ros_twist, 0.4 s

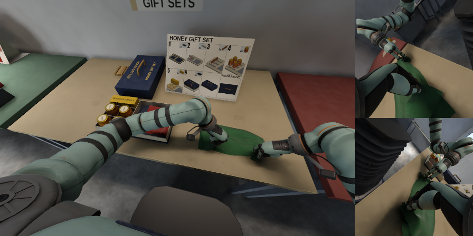R 371 -244 39, 0 0 -100, 7 100 0, 0, tips 13 36 106, 19 41 105, 2 40 106. L 389 -75 40, 0 -1 -100, 7 100 -1, 0, tips 13 -33 106, 18 -42 105, 3 -41 107. Base. Camera 163 17 511, 56 16 -81, 22 -97 -4

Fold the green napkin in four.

right_twist: {linear: {x: 0.004, y: -0.006, z: 0.044}, angular: {x: 0.00, y: 0.00, z: 0.00}}
right_gripper: {position: 0.000}
right_thumb: {thumb_x: 0.000, thumb_y: 0.000, thumb_z: 0.000}
right_index: {index_x: 0.000, index_y: 0.000, index_z: 0.000}
right_middle: {middle_x: 0.000, middle_y: 0.000, middle_z: 0.000}
left_twist: {linear: {x: 0.004, y: 0.002, z: 0.044}, angular: {x: 0.00, y: 0.00, z: 0.00}}
left_gripper: {position: 0.000}
left_thumb: {thumb_x: 0.000, thumb_y: 0.000, thumb_z: 0.000}
left_index: {index_x: 0.000, index_y: 0.000, index_z: 0.000}
left_middle: {middle_x: 0.000, middle_y: 0.000, middle_z: 0.000}
cmd_vel: {linear: {x: 0.000, y: 0.000}, angular: {z: 0.000}}
